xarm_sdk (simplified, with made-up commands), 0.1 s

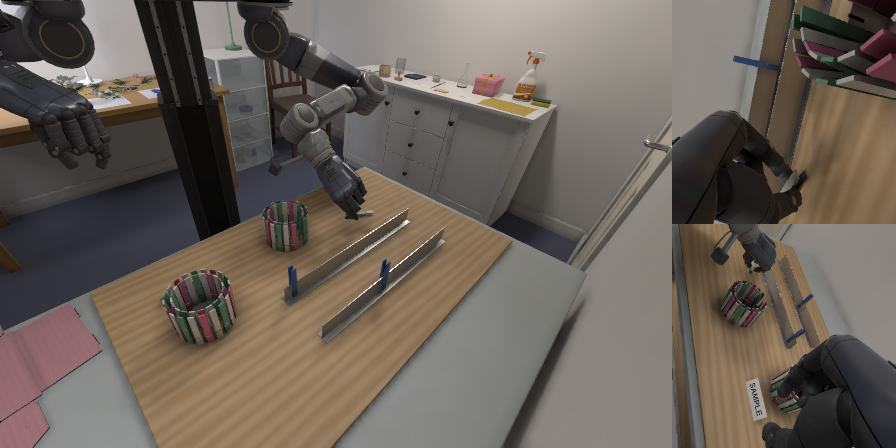R 404 -169 250, 0 0 -100, 36 93 0, 14, tips 15 26 124, 15 68 125, 7 44 74, -10 41 66, -21 39 59. L 434 289 48, 10 52 -85, -99 11 -4, 0, tips 14 -36 124, 16 -56 126, 7 -44 66, -10 -41 59, -22 -41 53. Base. Camera 942 -14 473, -70 36 -61, 42 90 4
right.set_servo_cartesian([403.6, -168.7, 249.8, 179.8, -0.1, 158.6])
right.set_gripper_position(128)
right.move_thumb(14.5, 26.2, 124.1)
right.move_index(15.2, 67.6, 125.3)
right.move_middle(6.5, 43.7, 73.8)
right.move_ring(-9.9, 40.7, 65.7)
right.move_little(-21.2, 39.2, 59.5)
left.set_servo_cartesian([433.7, 289.2, 48.3, -177.0, 32.0, -94.8])
left.set_gripper_position(0)
left.move_thumb(14.2, -35.7, 124.4)
left.move_index(16.2, -55.9, 125.9)
left.move_middle(6.7, -44.3, 66.1)
left.move_ring(-9.9, -41.3, 58.6)
left.move_little(-21.7, -40.7, 53.1)
base.move(0.0, 0.0, 0.0)

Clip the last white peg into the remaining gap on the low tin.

right.set_servo_cartesian([403.7, -168.5, 249.7, 179.7, -0.1, 158.6])
right.set_gripper_position(130)
right.move_thumb(14.7, 26.7, 123.8)
right.move_index(14.4, 67.8, 125.0)
right.move_middle(6.5, 43.8, 74.0)
right.move_ring(-9.9, 40.9, 65.0)
right.move_little(-20.8, 39.2, 59.2)
left.set_servo_cartesian([433.9, 289.8, 72.8, -177.5, 31.7, -95.0])
left.move_thumb(15.1, -41.3, 123.1)
left.move_index(17.0, -50.2, 124.1)
left.move_middle(6.7, -43.9, 67.3)
left.move_ring(-10.0, -41.5, 58.5)
left.move_little(-21.5, -40.3, 53.8)
